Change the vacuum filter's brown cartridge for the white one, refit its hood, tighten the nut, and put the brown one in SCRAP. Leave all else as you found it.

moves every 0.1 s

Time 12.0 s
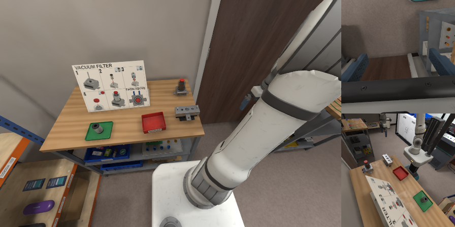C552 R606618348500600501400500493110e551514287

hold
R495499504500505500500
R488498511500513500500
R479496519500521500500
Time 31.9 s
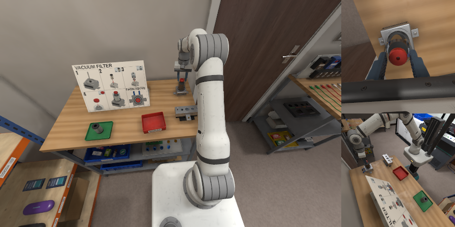C552 R522632427500600500402500518041e527542339

R500500500501560500500
R500499499500560500500
R500499499500560500500
R500500500500560500500
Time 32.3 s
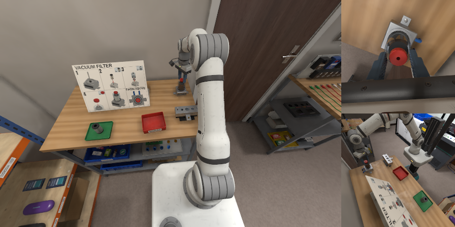C552 R522632427500600500453500588041e527541339

R500500500500560500500
R500500500500560499500
R500500500500556499480
R500500500501536500500
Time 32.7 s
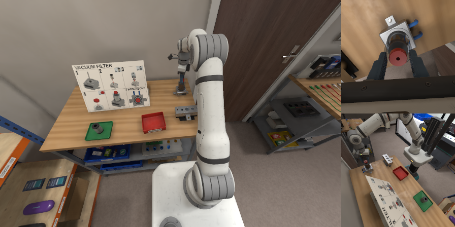C552 R522632427500600499534500594035e527542339

hold
hold
R500499500500496500500
R500499500500475500500
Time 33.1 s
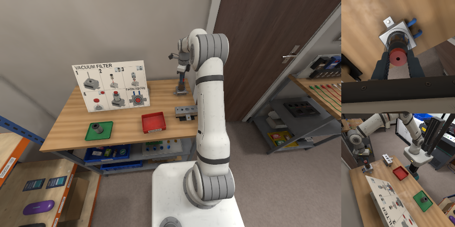C552 R522632427500600500532500595030e527542339

R500499500500452500500
R500499500500442500500
R500499500500440500500
R500499500499440500500
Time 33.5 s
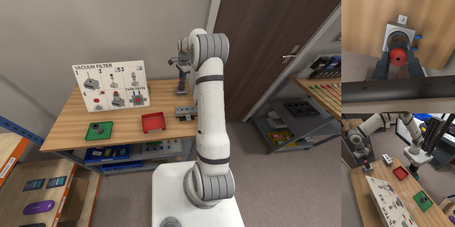C552 R522632427500600500449500586030e527541339

R500499500499440500500
R500499500499440500500
R500499500499440500500
R500499500499440500500
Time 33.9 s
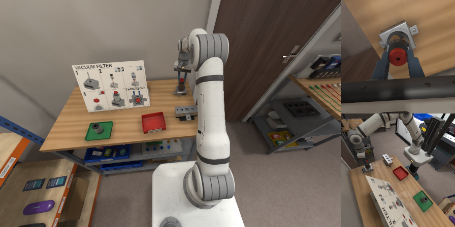C552 R522632427500600500401500514030e527542339

R500499500500439500500
R500499500500439500500
R500499500500440500500
R500499500500440501500
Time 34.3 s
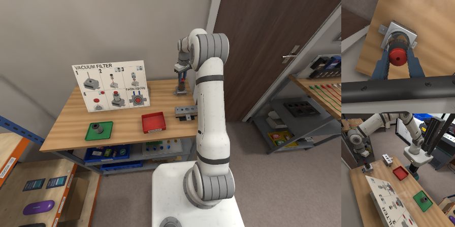C552 R522632427500600500427500431030e527541339

R500499500499440500500
R500499500499440500500
R500499500499440500500
R500499500499440501500
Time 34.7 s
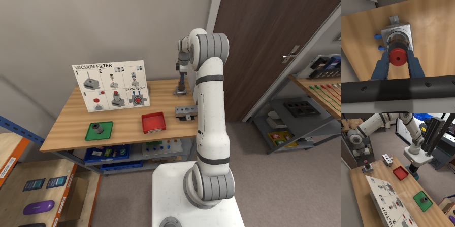C552 R522632427500600501509501400030e527541339

R500499500499440501500
R500499500499440500500
R500499500500440500500
R500499500500439500500
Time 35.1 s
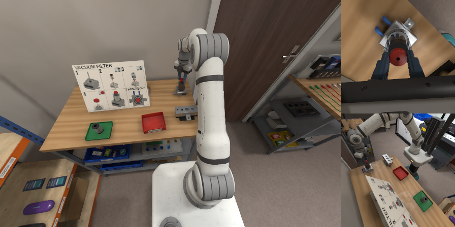C552 R522632427500600500583500445030e527541339

R500499500499443500510
R500499500500465500500
R500499500500488500500
R500500499500498500500
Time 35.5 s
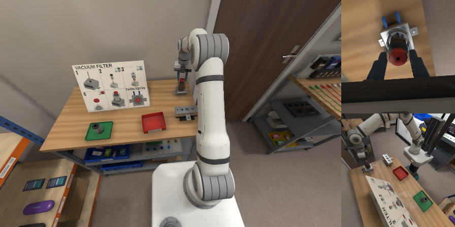C552 R522632427500600500599500484040e527541339

hold
hold
hold
R500499499500524500500
R500499499500548499500
